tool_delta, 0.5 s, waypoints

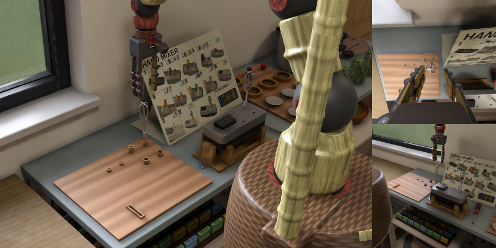R -89 809 1434, 1 100 0, 70 0 71, 53. Base. Camera 1038, 2 55 84, 100 -5 0

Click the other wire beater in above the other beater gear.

R506486541495500500500 B500500500
